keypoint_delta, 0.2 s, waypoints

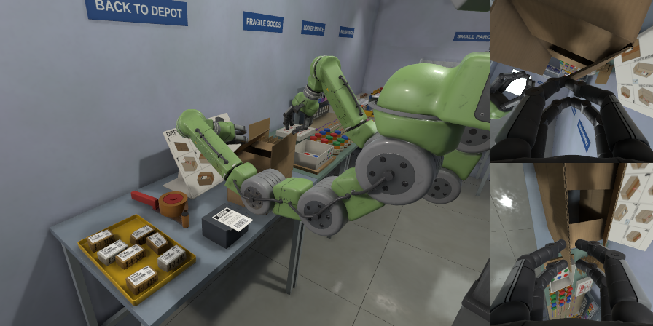R 195 302 1012, -25 89 39, -78 -42 46, 13, tips 19 -15 147, 18 14 146, -18 14 146, -18 -14 146. L -4 333 962, 60 39 70, -80 37 47, 0, tips 17 -3 142, 18 -9 149, -18 -4 145, -18 5 145. Base. Camera 614, 1 41 91, 100 -3 0

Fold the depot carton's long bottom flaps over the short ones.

R498501501504502498497498502t500500500i500501500m500501500r500499500 L501503501500500499500500499t502478484i500546463m500539469r500462470 B500500500
